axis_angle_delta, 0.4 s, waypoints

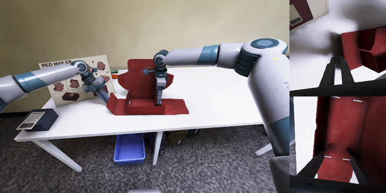R 654 -99 88, 0 0 -100, 100 -1 0, 81. L 661 238 59, -1 -37 -93, -2 -93 37, 15. Base. Head -1 41. Camera 137 -1 544, 76 -2 -65, -2 -100 0

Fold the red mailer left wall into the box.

right position: 0.1 0.1 -1.1; rotation: 0.62 0.14 -0.77 0.5
left position: 0.0 -1.2 -2.3; rotation: -1.00 0.04 0.03 5.0; gripper: 1.5
base: 0.0 0.0 0.1
